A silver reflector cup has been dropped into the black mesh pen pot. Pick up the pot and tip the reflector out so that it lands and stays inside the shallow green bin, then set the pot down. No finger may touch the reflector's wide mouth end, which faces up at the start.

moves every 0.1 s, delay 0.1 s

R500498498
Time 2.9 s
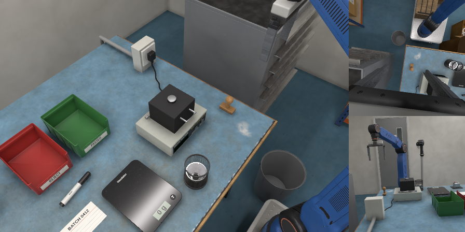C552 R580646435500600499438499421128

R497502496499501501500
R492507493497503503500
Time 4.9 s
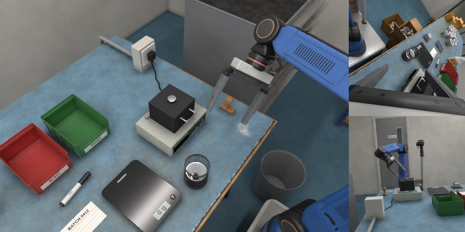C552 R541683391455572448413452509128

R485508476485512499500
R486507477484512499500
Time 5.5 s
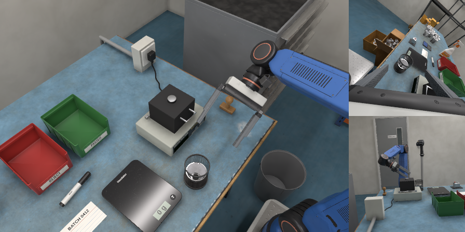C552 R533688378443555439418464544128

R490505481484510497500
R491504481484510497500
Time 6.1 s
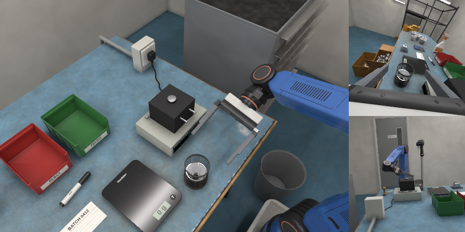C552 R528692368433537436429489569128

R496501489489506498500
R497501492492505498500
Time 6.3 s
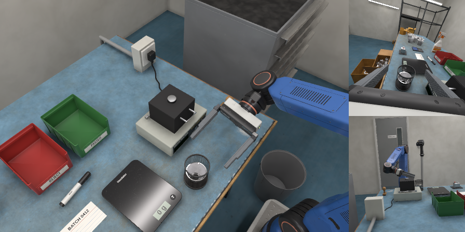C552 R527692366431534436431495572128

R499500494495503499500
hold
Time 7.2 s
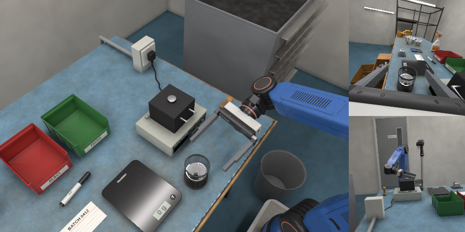C552 R527693364429531437433500575128

hold
R497505496
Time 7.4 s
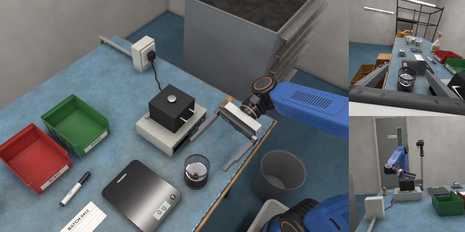C552 R527692364429531437433500575128

R493513493
R488521491
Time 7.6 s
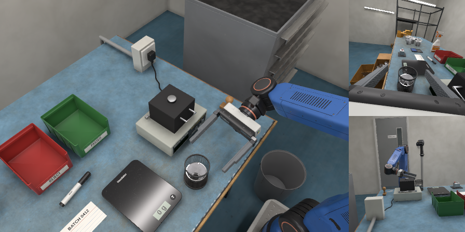C552 R526694364429531437433500574128

R486525490
R486527489
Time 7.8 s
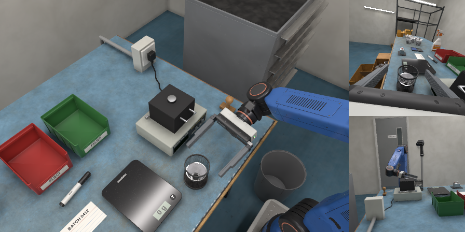C552 R522700361429531436433500574128

R486526489
R487525489
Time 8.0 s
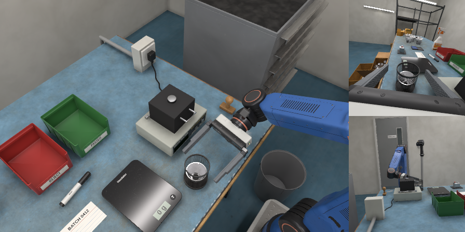C552 R519706359429531436433500574128

R488523490500500500500
R490519492
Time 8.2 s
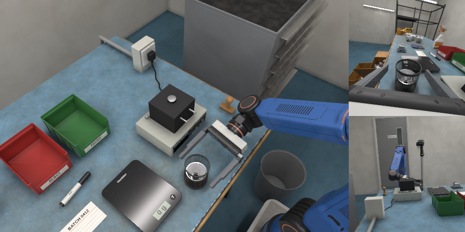C552 R517711357429531436433500574128

R492513494500500500460
R495508496500500500460
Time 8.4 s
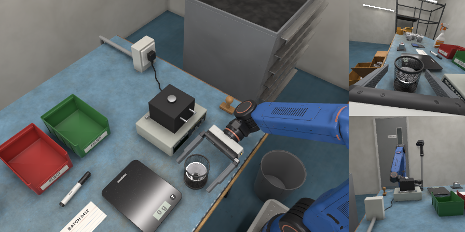C552 R515714356429531436433500574128

R497505497500500500460
hold
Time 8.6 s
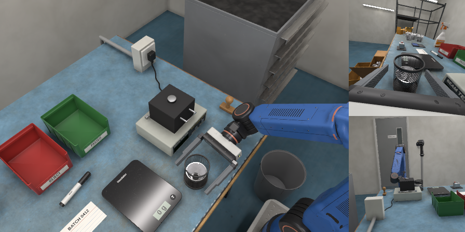C552 R514716356429531436433501574128

hold
R500498499501500500463
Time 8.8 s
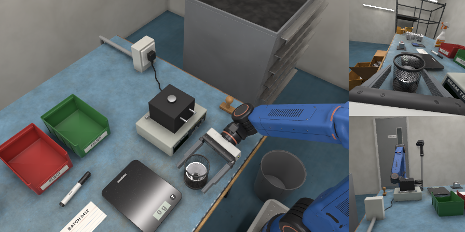C552 R514716356429531436433500574093

hold
hold
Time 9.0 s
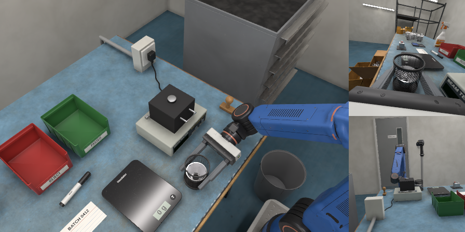C552 R514716356429531436433500574078

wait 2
R501493499500500500490
R500486499
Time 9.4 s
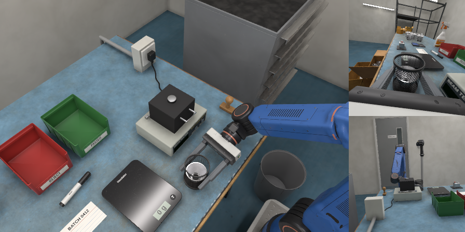C552 R514716356429531436433500574079

R500475499
R498467500
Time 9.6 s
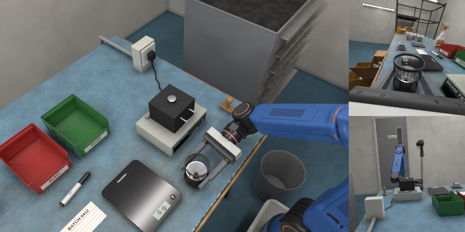C552 R514714356429531436433500574079

R496458502503501503500
R493453504507502505500
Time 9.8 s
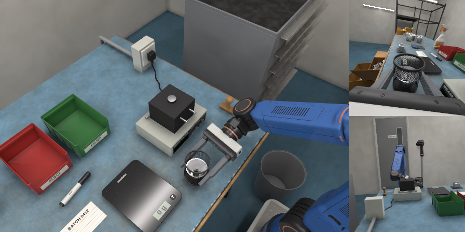C552 R514708356429531436433500574079

R490449506509503507500
R486447509510504508500
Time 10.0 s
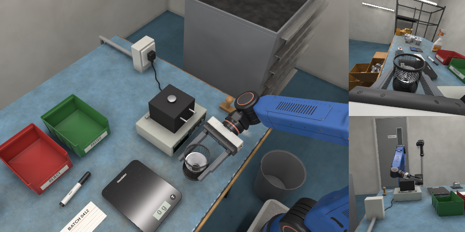C552 R512697357427532439434493575079

R481447512510504508500
R477449513511503507500
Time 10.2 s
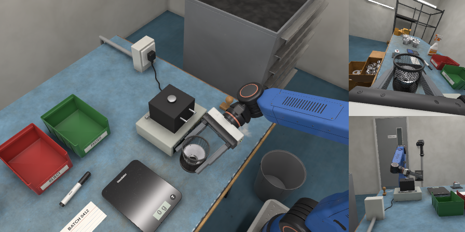C552 R509686359424532443437484576079

R472453516511503507500
R468457519511503507500
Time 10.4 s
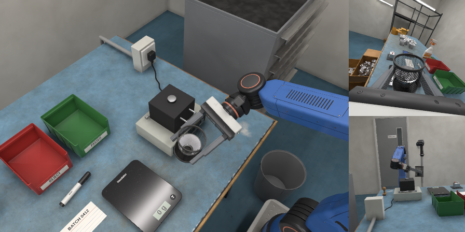C552 R504676362422534447439476575079

R464461521511503507500
R462465523511503506500
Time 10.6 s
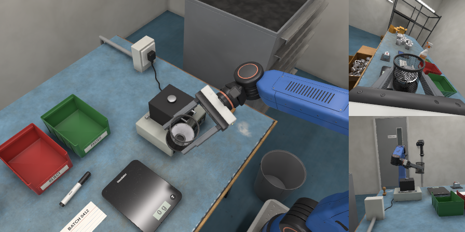C552 R499670365420534450441469574079

R459470525512503506500
R457475526512503506500
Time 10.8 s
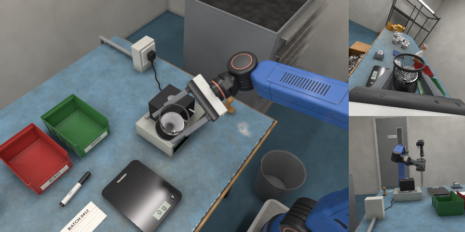C552 R489662371418535455444459572079

R454481527512503505500
R453485528512503505500
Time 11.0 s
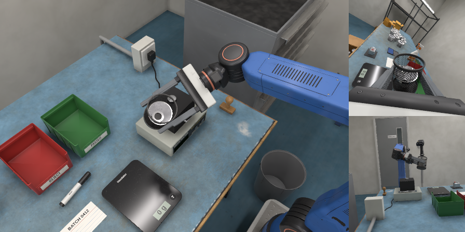C552 R482658375416535459446453570079

R452489529512503505500
R452492529512503504500
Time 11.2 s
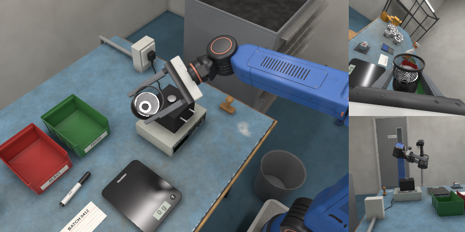C552 R470655383414536464449444565079

R452497529512503504500
R452500529513503504500
